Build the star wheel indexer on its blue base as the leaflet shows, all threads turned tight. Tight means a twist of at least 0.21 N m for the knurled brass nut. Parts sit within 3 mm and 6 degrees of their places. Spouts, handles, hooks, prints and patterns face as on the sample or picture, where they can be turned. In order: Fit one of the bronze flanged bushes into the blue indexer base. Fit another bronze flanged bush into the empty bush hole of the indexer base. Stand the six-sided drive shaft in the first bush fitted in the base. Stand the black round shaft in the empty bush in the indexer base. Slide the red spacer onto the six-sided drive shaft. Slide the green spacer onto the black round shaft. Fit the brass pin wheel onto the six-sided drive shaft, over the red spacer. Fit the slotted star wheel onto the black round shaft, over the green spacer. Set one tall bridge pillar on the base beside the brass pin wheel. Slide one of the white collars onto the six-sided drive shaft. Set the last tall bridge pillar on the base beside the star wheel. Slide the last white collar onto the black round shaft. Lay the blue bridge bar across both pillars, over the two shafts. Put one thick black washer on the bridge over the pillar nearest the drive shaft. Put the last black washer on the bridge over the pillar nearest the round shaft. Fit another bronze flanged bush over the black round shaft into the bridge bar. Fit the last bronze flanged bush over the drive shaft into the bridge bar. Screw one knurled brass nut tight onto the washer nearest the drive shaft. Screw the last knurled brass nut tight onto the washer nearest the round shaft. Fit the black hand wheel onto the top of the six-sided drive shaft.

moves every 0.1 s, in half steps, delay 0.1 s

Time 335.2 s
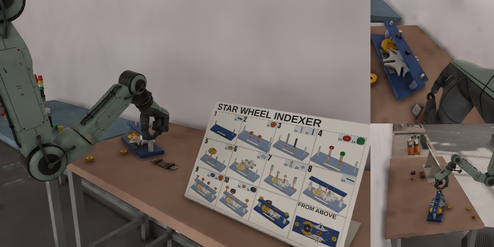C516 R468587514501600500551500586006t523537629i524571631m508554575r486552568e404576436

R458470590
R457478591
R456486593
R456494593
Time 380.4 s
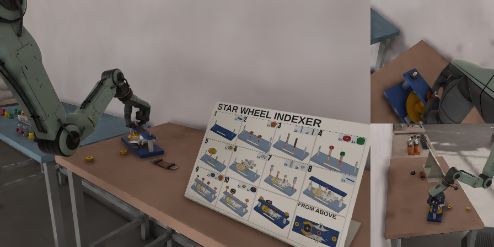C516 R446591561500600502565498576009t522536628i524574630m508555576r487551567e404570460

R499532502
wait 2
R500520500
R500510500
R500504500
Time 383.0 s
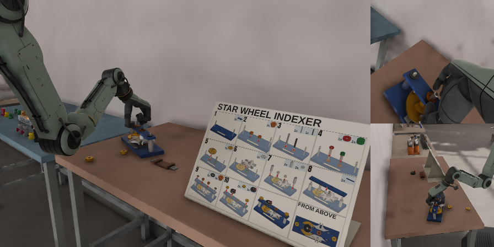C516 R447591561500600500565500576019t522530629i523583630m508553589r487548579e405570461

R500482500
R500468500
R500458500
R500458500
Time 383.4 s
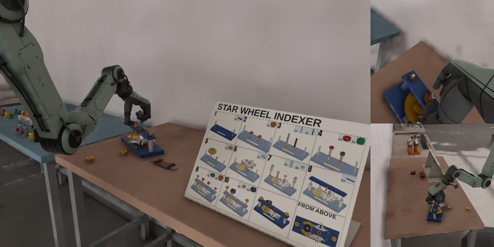C516 R446587561500600500565500576021t522528629i523585630m508553589r487548579e405570462

R500464500
R500474500
R500484500
hold
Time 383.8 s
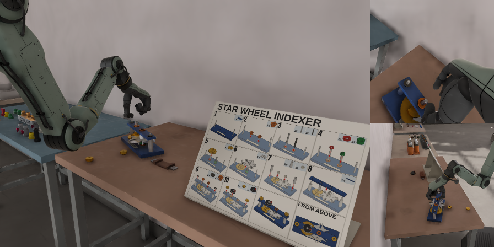C516 R446579561500600500565500576021t522528629i523585630m508553589r487548579e406568466

hold
R500500500
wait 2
Rt501498504i499504506
Rt500487515i497516516
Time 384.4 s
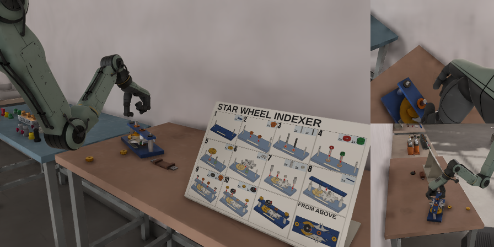C516 R446578561500600500565500576023t522527630i522586632m508553589r487548579e406568466

Rt500475520i497530518
Rt498466513i498529510
Rt497473503i500521501
hold
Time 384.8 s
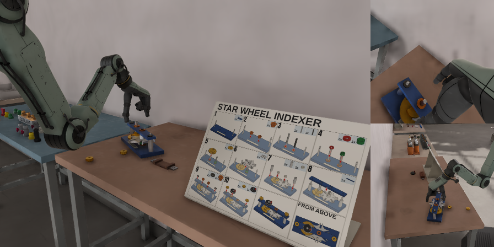C516 R446578561500600500565500576070t521496650i519619650m508553589r487548579e406568466

hold
hold
hold
R500492500500496500500t500505501i500498501
R498486496500492500500t500509501i500495501
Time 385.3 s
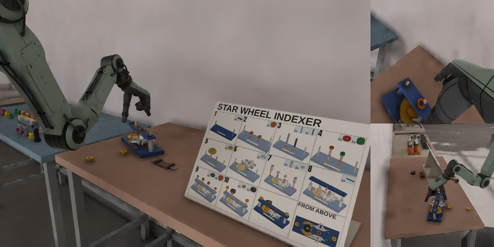C516 R446578561500600500565500576082t520488648i519625648m508553589r487548579e407568467

R492480487500484500500t500511501i500492502
R482480476500478500500t500511500i500492500
R473488465500472500500t500510500i500494499
R466500456499466502500t500510500i500495499
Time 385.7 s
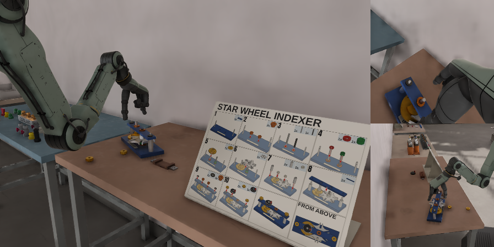C516 R444574557500600501554499584062t520502649i520613651m508553589r487548579e407569463

R463508454499464502500t500511500i500494499
R465512455500462500500t500511500i500492500
R465516455500462500500t500510500i500490500
R463520454499464502500t500509500i500490500
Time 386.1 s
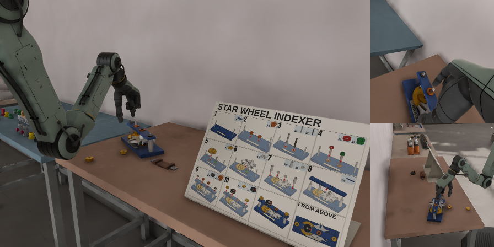C516 R437576548501600500532499595046t520513649i520605650m508553589r487548579e405572456

R465522455499464502500t500508500i500490500
R465524455499464502500t500508500i500490500
R465524455499464502500t500502500i500489500
R466524456499464502500t500502500i500495500
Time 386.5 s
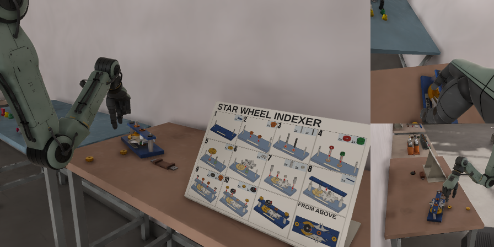C516 R429580538501600501504499600029t520524649i520592650m508553589r487548579e402575446

R465526458499462502500t500499500
R465526458499462502500t500507499i500494499m500500499r500500499
R465526458499464502500t500501500i500498500m500500501r500500501
R467528459498464499500t500503499i500497499r500500501
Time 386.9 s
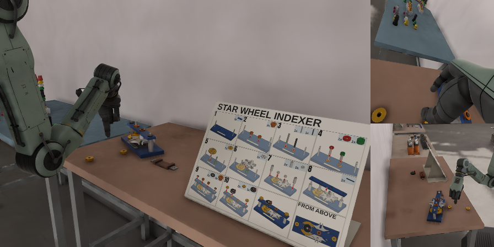C516 R420586528500600500472500596021t520528649i520584650m508552589r487548579e398577436

R467530459500464500500t500499500i500501500
R469530460499464502500
R470532461499466502500
R473530468499468502500
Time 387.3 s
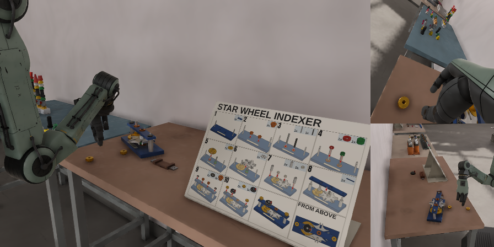C516 R413592520500600500450500586021t520528648i520584650m508552590r487548580e395577431

R480528475497474501500
R488524482498480499500
R492518490500486500500
R496512495499492502500
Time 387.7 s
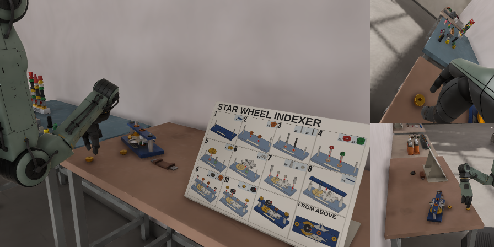C516 R409598514501600500433500574022t520528648i520585650m508552590r487548580e393577428

R498506499
R500502500500500500500
hold
hold
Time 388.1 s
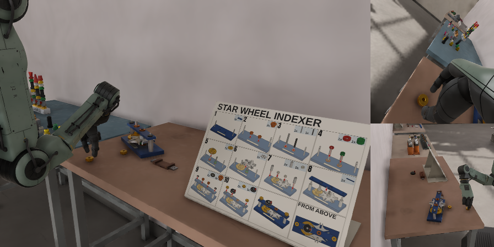C516 R408600513500600500430500572022t520528648i520585650m508552590r487548580e393577427

R495504497
R490510493
R492518495
R495526497
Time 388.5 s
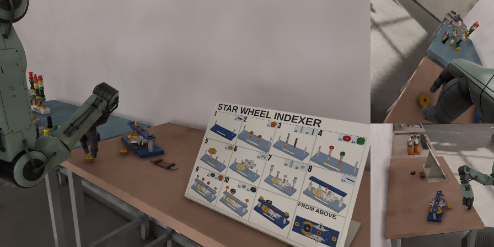C516 R407601513500600500430500572022t520528648i520585650m508552590r487548580e392577426

R498524499
R500516500
hold
R500502500
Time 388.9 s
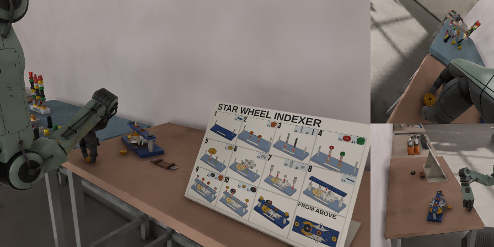C516 R407606512500600500430500572022t520528648i520585650m508552590r487548580e391577424

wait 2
Rt500501500i500499500
Rt500504500i500496500
hold
Rt499504500i500496500
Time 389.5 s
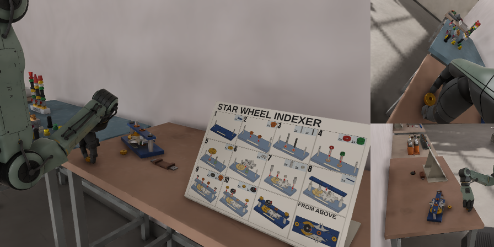C516 R407606512500600500430500572018t520530648i520583650m508552590r487548580e391577424

Rt499504500i500496500
Ri501496500
Rt500504500i500495500
Rt500504500i500495500
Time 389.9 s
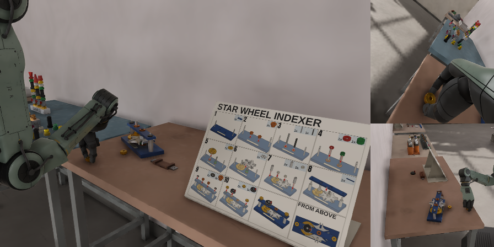C516 R407606512500600500430500572013t519534649i520579650m508552590r487548580e391577424

Rt501500500i500499500
Rt501504499i501495499m500500499r500500499
Rt501509497i502490497m500499496r500500496
Rt501512496i502488496
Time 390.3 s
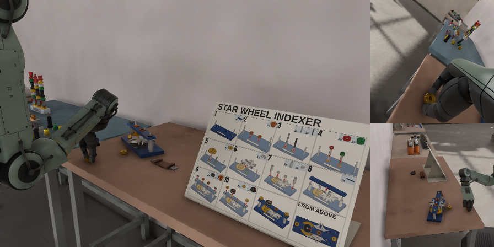C516 R407606512500600500430500572011t520535649i521578650m508552589r487548579e391577424

Rt500511497m500500496r500500496
Rt500512497i501488497m500500496r500500497
Rm500500496r500500497
Rt501512497m500500496r500500497
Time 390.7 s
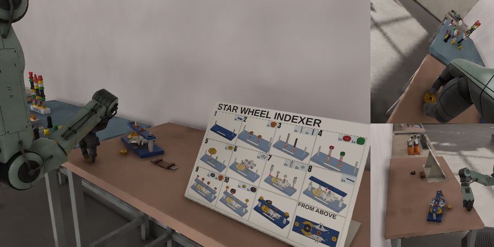C516 R407606512500600500430500572009t519536648i521577650m508552584r487548574e391577424

Rm500500496r500501497
R500498500
R501490503m500500496r500501497
R502482508
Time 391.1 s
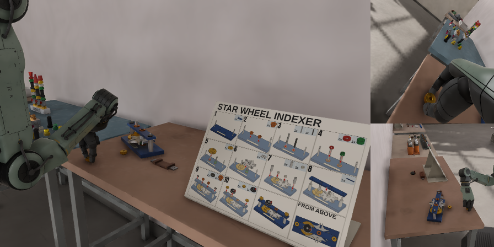C516 R407606512500600500430500572009t519536648i521577650m508552579r487549571e391577424

R508474524
R517470543m500502499r500502498
R526468563
R532466576
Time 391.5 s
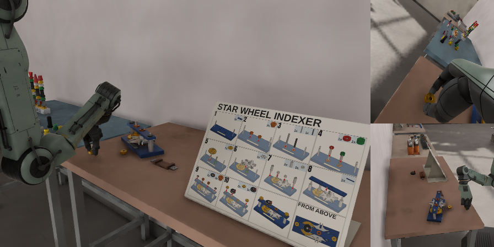C516 R409600519500600500430500572010t519536648i521577650m509553576r487551568e395577430

R536464584
R538462585
R538462585
R539464586
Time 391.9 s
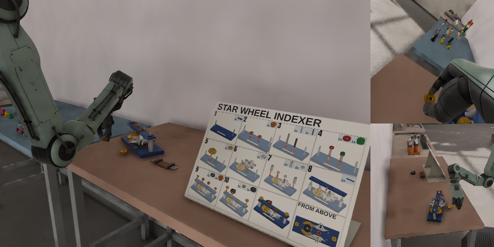C516 R417592537500600499430500572010t519536648i521577650m509554576r487552567e405574449

R539464586
R540462584
R542462582
R543462581
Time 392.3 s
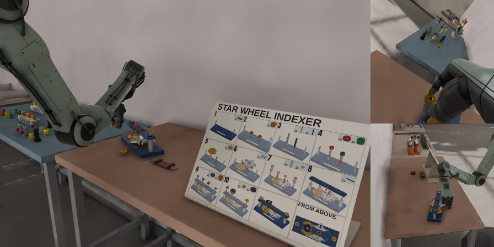C516 R426584556500600499430500572010t519536648i521577650m509554576r487552567e414565468

R541464572
R536470562
R530478549
R526486534
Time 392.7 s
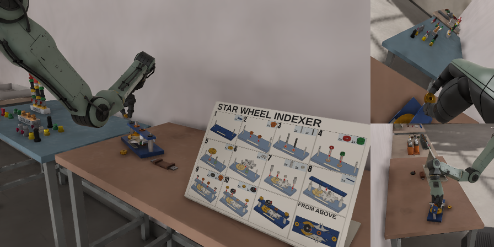C516 R434577572500600499430500572010t519536648i521577650m509554576r487552567e422554483

R517498518
R507508507
R502506504
hold
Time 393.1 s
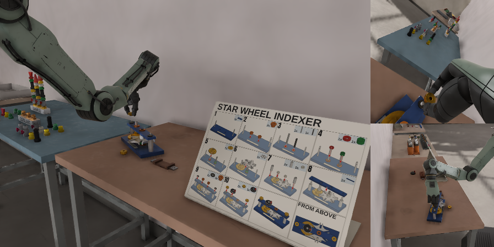C516 R437577576500600500430500572010t519536648i521577650m509554576r487552567e425550487

hold
hold
R499508497
R499518497
R498524499
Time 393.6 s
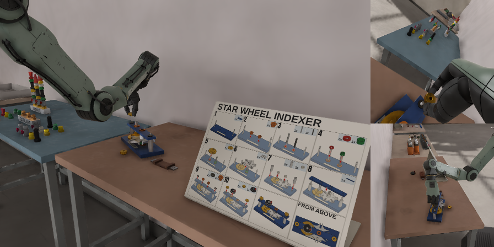C516 R437578575500600500430500572010t519536648i521577650m509554576r487552567e424551486

R500524500
R500520500
R501514498
R500508500
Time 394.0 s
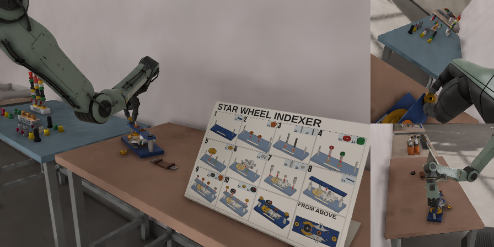C516 R437583576500600500430500572010t519536648i521577650m509554576r487552567e424552485

R500502500
hold
hold
R500502500500534500500
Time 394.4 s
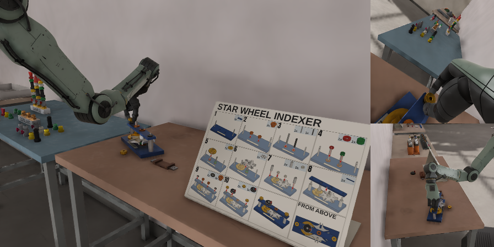C516 R437584575500600500430500572010t519536648i521577650m509554576r487552567e424552485

R500502500500568500500
R498500499500580500500
R500502500500580500500
R499502502501578498500
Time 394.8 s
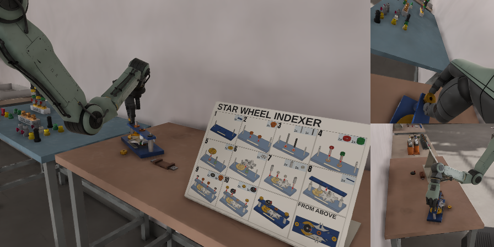C516 R437584575500600500471500596010t518536648i521577650m509554576r487552567e418559478

R500500500501578498500
R500500500500578500500
R500502500498576499500
R500500500499556497500
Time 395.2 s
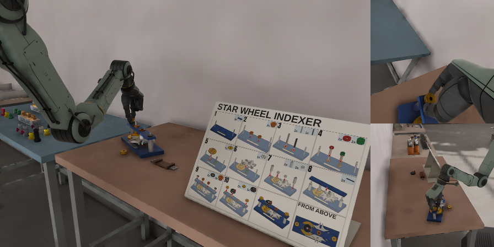C516 R437584575499600500529500596010t518536648i521576650m509554576r487552567e409564472

R500500500501526498500
hold
hold
Rt502509498i501492498
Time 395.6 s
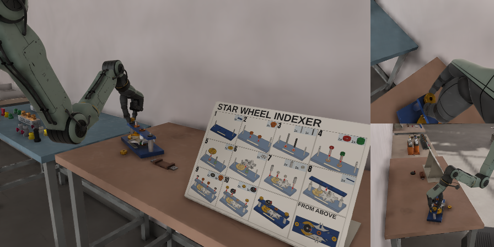C516 R437584575500600500546500589011t518535648i521577650m509554576r487552567e406565472

Rt500502500i500498500
Rt500499500i500501500
hold
Ri500501500
Rt500499500i500501500
Ri500501500
Rt500499500
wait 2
R519502489i500501500m500499506r500498505
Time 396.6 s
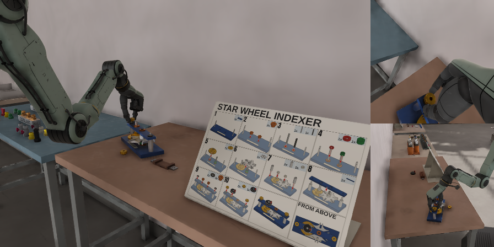C516 R437584575500600500546500589015t518533648i521579650m509554576r487552567e406565472

R537504481t501499500m500500507r500499506
R523502501500498500500r500499506
R493500529500496500500m499501504r500499507
R460500536500496500500
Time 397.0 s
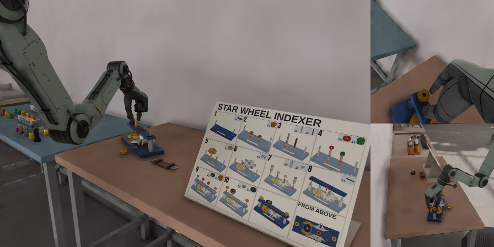C516 R442584575500600500545500589016t519532648i521580650m509554583r487550574e408565472

R439500524500496500500m500500503r500499504
R444498501500494500500t506505500
R475500476t504505500m500500502
R519500460500496500500t501501500m500500502r500500501
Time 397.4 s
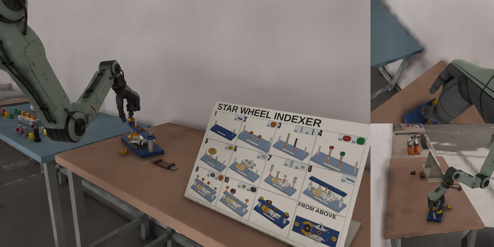C516 R432584578500600500542500591017t519531648i521580650m508554586r487549579e405564474

R551500459500494500500
R562500479i499500500m500499502
R556502499499496502500i499492498m500499502
R521498523i500495499
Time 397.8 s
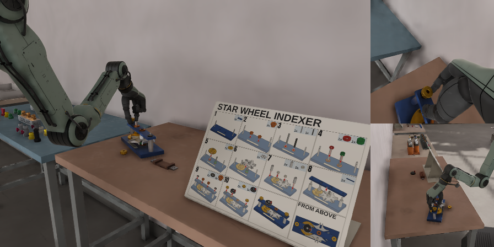C516 R441584572500600500539500592017t520532648i520583650m508553588r487549580e407566470

R484498539500496500500i500499500
R450500536501496498500
R435500519501496498500
R446500495500494500500t506506500
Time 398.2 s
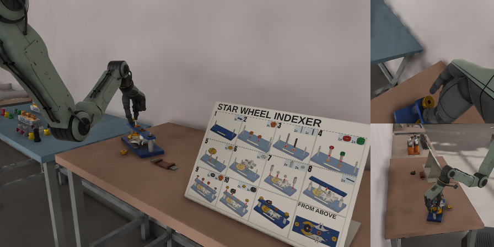C516 R437584578500600500536500593022t515526649i520581650m508553589r487549580e408564474

R477500473500494500500
R520500463t500501500
R554500466500496500500
R565500485500496500500
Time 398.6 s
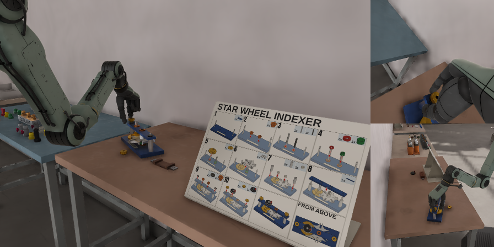C516 R434584573500600500532500595018t520532649i521585651m508553589r487549580e406566470

R557502504499496502500i500492499
R520498525499496502500
R479498536500496500500i500499500
R444500530501496498500
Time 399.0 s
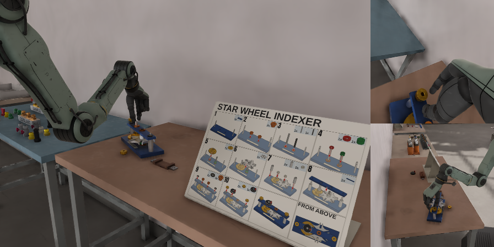C516 R441584577499600500528501596016t519531649i520580650m508553589r487549580e410563474

R432500513501496498500
R446500491500494500500t506506500
R480500472
R526500464500496500500t501501500
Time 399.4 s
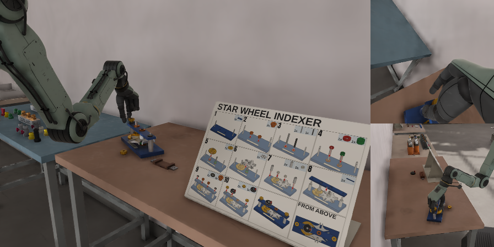C516 R431584575500600500525500597016t520532649i520580650m508553589r487549580e406565471

R559500469502494501500
R566500491
R557502509497498501500
R516498527500496500500i500495499
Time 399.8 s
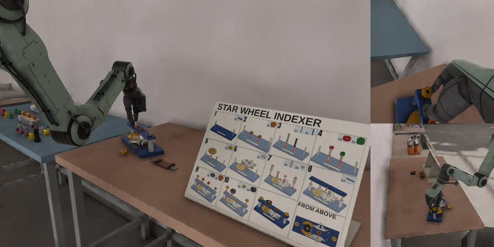C516 R443584573500600500521500598016t520532649i520581650m508553589r487549580e411564471

R474498536500494500500i500499500
R443500525
R433500506501496498500
R449500486501494498500t505506499
